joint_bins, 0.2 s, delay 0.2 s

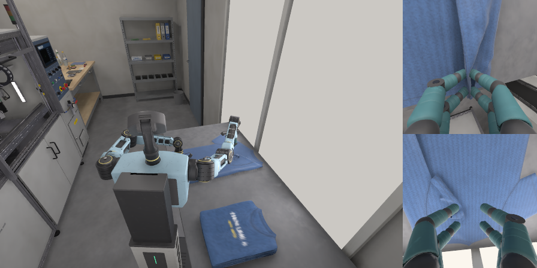R joints 59 26 -2 53 19 -109 -32, 595 -437 942, 8 2 -100, 95 30 9, 36, tips 18 -26 131, 19 26 131, -19 26 131, -19 -26 131. L joints 88 6 -103 87 -70 74 -87, 342 -76 868, -34 -11 -93, -89 -27 36, 0, tips 19 5 132, 19 -11 132, -19 -9 132, -19 7 133. Torso joints 678. Base. Camera -570 -239 1810, 83 2 -56, 3 -100 1

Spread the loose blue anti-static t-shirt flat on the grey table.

128 128 128 128 128 128 128 82 128 128 128 128 128 128 128 128 128 128 128 128 123 126 127 118 129 130 119 0 128 128 128 128 128 128 128 128 128 128 128 128 128 128 128 128
